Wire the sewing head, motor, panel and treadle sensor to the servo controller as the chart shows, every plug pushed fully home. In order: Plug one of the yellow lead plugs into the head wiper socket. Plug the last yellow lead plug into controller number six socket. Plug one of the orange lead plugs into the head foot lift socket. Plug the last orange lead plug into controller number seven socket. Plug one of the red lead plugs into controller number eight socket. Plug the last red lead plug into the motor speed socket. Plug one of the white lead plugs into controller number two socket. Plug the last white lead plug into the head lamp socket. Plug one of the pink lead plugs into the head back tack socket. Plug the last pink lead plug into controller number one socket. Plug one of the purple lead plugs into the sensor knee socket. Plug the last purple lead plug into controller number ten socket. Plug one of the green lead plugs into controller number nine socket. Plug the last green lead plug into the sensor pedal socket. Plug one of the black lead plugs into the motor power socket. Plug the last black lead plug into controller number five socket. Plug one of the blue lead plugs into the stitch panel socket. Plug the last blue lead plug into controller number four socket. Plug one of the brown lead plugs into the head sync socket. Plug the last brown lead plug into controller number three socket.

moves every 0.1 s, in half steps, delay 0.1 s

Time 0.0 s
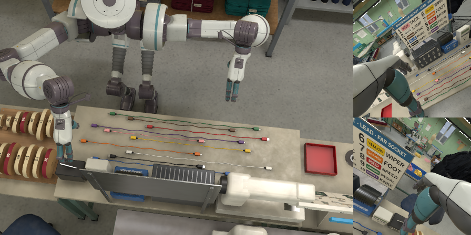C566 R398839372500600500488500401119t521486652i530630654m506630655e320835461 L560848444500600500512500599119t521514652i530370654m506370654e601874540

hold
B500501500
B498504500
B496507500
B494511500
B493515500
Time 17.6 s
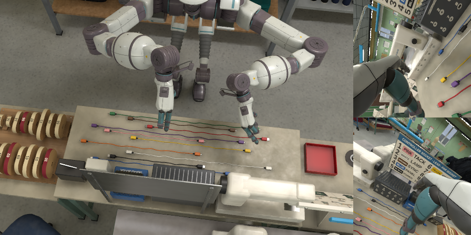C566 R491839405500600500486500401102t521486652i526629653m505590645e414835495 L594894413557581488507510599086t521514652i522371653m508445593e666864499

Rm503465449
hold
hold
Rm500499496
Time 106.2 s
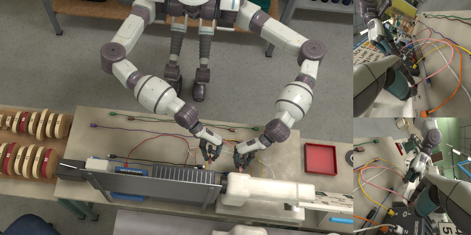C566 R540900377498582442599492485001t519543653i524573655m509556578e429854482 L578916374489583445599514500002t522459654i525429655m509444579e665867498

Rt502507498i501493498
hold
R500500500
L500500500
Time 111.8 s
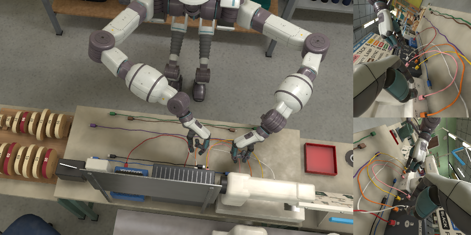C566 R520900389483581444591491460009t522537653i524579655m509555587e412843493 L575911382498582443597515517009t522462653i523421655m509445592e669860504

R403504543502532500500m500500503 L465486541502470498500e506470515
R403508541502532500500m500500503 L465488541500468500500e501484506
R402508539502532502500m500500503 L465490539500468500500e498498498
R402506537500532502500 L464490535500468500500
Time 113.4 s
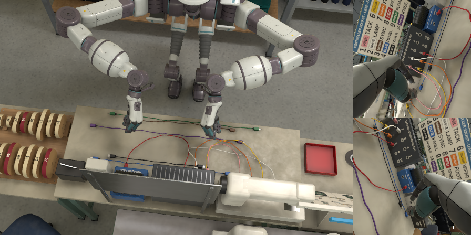C566 R433908421446581479522489403009t522537653i523579655m509555593e371850532 L547904412545582465545513588009t522462653i523421655m508445593e646845486

R401524531500532500500e471520542 L463504529501468496500
R401530531502532502500e473520540 L463504529503470496500
R403536531502530502500e475526538 L463506529504470497500
R407542528500528502500e477524537 L465510529502472498500
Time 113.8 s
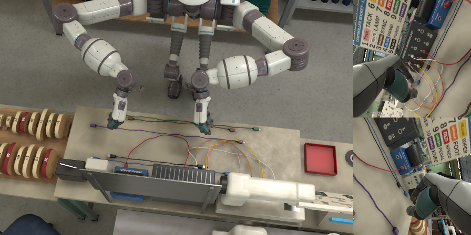C566 R415914428443582490503490401009t522537653i523579655m509555593e365855541 L541904418551582475528512595009t522462653i523421655m508445593e632841478

R409548528500526500500e478526535 L467514528502474498500e428482471
R421552525500524500500e484526528 L471518524504478497500e436484476
R436550521500518500500e487522522 L476514517502480498500e445486481
R458546516500512502500 L486520514502486498500e461504483
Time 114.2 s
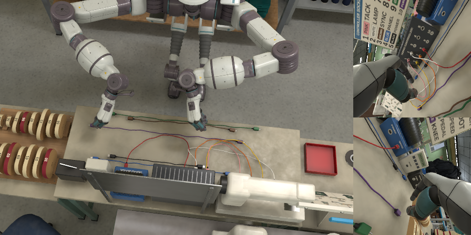C566 R398924434443582500486490402009t522537653i523579655m509555593e361860548 L535907423555582484512511599009t522462653i523421655m508445593e619838473

R473532508500508502500 L491514509502492498500
R488518504 L497508504
hold
hold
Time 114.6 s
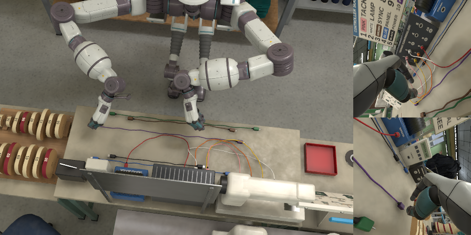C566 R395929435442581502482490402009t522537653i523579655m509555593e361862548 L534909425557581487508510599009t522462653i523421655m508445593e616839471

hold
hold
R500518500
R500536502
R500542502
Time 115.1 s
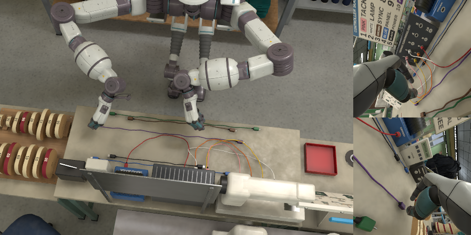C566 R395932435442581502482490402009t522537653i523579655m509555593e361863548 L534909425557581487508510599009t522462653i523421655m508445593e616839471

R500536502
R500528500
R500520500
R500510500
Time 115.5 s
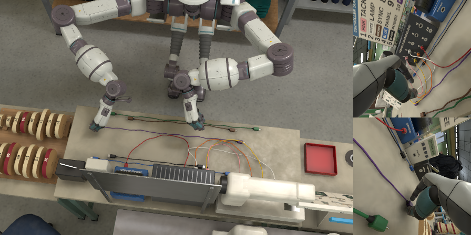C566 R395938435442581502482490402009t520537653i523579655m509555593e361865547 L534909425557581487508510599009t522462653i523421655m508445593e616839471

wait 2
Rt502500500
Rt502501500i500498500
Rt502504500i501495500
hold
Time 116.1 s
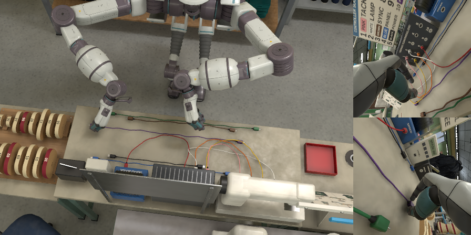C566 R395938435442581502482490402006t520539653i524576655m509555593e361866547 L534909425557581487508510599009t522462653i523421655m508445593e616839471

Rt502505500i501495500
Rt501505500i500495500
Rt502502499i500498499
Rt502505498i500495498m500500498
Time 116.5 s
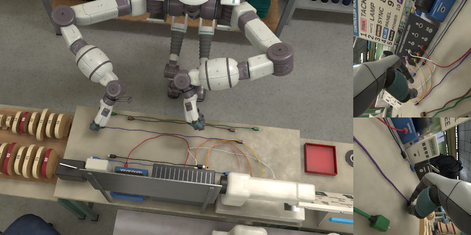C566 R395938435442581502482490402003t519540653i524573655m509555592e361866547 L534909425557581487508510599009t522462653i523421655m508445593e616839471

Rt503509497i502492497m500499496
R498502500
R500494500m500500496
R502482500m500500496
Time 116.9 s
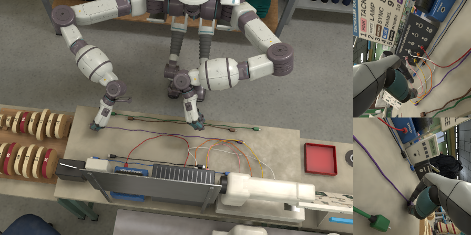C566 R395938435442581502482490402002t520541653i525573655m509554588e361866547 L534909425557581487508510599009t522462653i523421655m508445593e616839471

R506466499t502507499i500494498m500500496e500484502 Le498500500
R508458499t501504499i500496499m500500496e502482500
R508468499t501503499i500497499m500500496e502486500
Rt501503499m500501498
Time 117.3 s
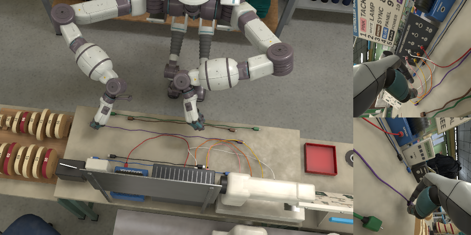C566 R396931435442581502482490402002t520541653i524573655m509554583e361863547 L534909425557581487508510599009t522462653i523421655m508445593e616838472

Rm500501500
hold
R498496500
R492480503500496500500 L500500500
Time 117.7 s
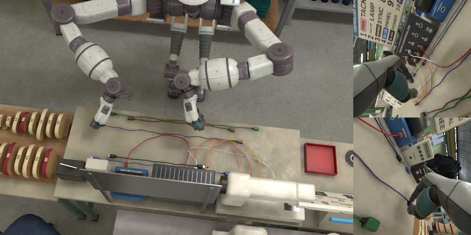C566 R396931435442581502482490402003t521541653i524573655m509555583e361863547 L534909424557581487508510599009t522462653i523421655m508445593e616839471

R483462506500492500500 L500502498
R473444512500484500500 L499508496
R464430515500478500500 L497512496
R456424516500474500500t500504499m500500501 L497518494
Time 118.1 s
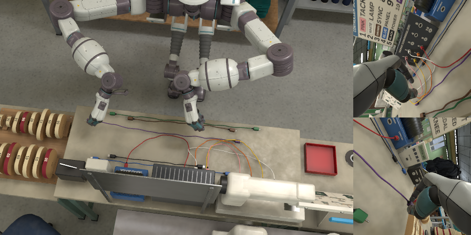C566 R391920437442581496493490401003t521541653i524573655m509555583e357862558 L534911424557581487508510599009t522462653i523421655m508445593e616840471

R454424518500472498500t500505499i500495499m500499500 L499520492
R452424518502470498500t501506499m500500499 L499522490
R450424519502468500500t501507499i501493498m500500497e484524577 L499522490
R448426519500468500500t501508498i501492497e487528572 L499524490
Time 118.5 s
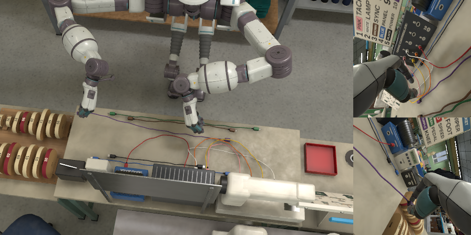C566 R382904440444581485514491401002t520541653i524573655m509555582e353865574 L533915422557581487508510599009t522462653i523421655m508445593e615842470

R448428519500468500500t501508498i502491497m500501497 L499526490
R452430516500468498500 L499524490
R456438516500472498500 L501522492e496506497
R465452513500478500500 L501518494
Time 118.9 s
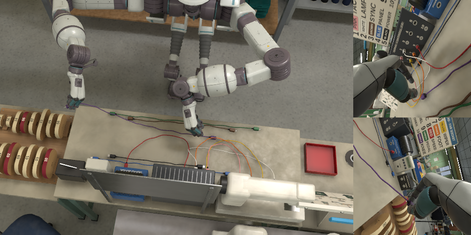C566 R372890443449582473535491407003t520541653i525573655m509556579e352869586 L533920420557581487508510599009t522462653i523421655m508445593e614845469

R475466507500484500500 L499512494
R486482504502492500500
hold
R500500500500500500500t501505499i500495499
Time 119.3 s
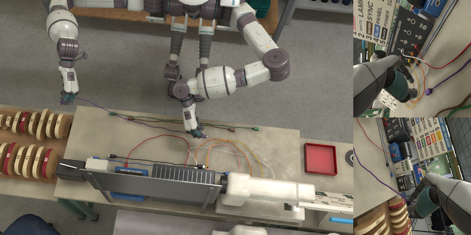C566 R369886444451582469542491410003t520541653i525573655m509556579e352869588 L533922419557581487508510599009t522462653i523421655m508445593e614846468

Rt501503499i500497499m500500501
Rm500499502
Rt500503499m500499503
Rm500499503
